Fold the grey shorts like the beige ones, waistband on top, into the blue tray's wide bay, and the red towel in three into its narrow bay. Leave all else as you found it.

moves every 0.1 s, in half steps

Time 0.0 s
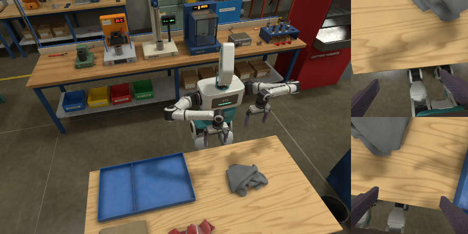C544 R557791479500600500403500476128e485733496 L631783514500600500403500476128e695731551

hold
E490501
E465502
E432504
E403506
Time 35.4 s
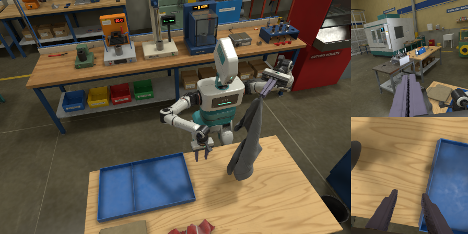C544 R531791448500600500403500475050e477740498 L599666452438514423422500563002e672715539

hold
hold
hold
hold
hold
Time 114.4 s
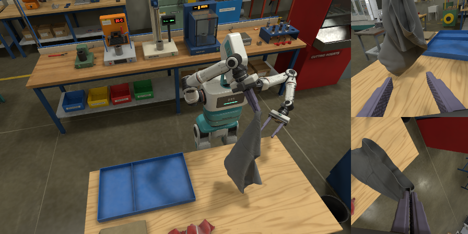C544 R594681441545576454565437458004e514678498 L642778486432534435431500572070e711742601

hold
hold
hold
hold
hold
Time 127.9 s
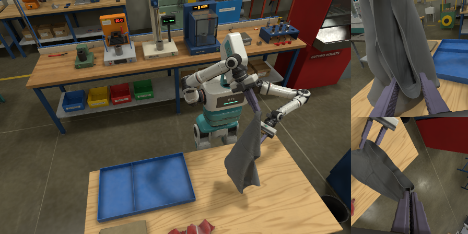C544 R594681441545576454565436458004e513678498 L604765451430534437433500574042e710742539

hold
hold
hold
hold
hold
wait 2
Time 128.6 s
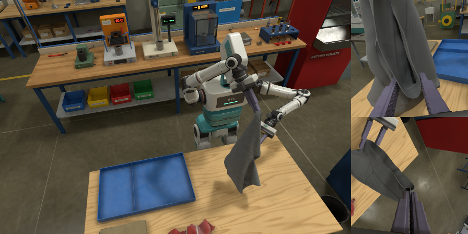C544 R594681441545576454565436458004e513678498 L604765451430534437433500574042e710742539

hold
hold
hold
hold
hold
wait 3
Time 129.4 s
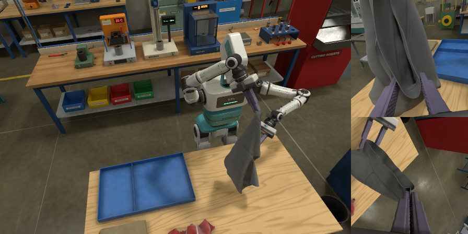C544 R594681441545576454565436458004e513678498 L604765451430534437433500574042e710742539

hold
hold
hold
hold
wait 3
L500500502500500500490
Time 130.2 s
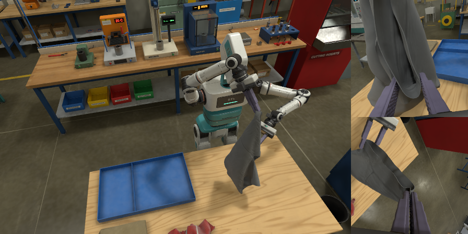C544 R594681441545576454565436458004e513678498 L604765451430534437433500574042e710742539

hold
L500500500
L500500500500500500497
hold
hold
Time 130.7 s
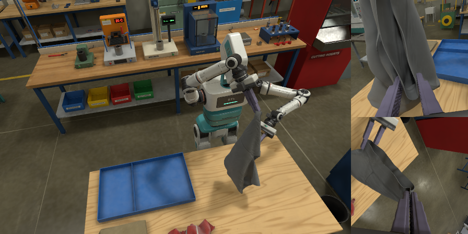C544 R594681441545576454565436458004e513678498 L604765451430534437433500574030e710742539

L500500500500500500490
hold
hold
hold
L500500500500500500490
hold
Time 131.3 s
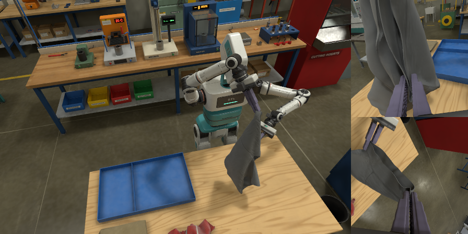C544 R594681441545576454565436458004e513678498 L604765451430534437433500574010e710742539

hold
hold
L500498500500500500495
L500498500500500500495
hold
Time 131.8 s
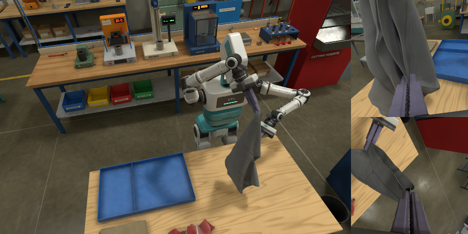C544 R594681441545576454565436458004e513678498 L604765451430534437433500574004e710742539

hold
hold
hold
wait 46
R481500493500502500500 L511488515505500495500
R465500485500504498500 L521476530509500490500
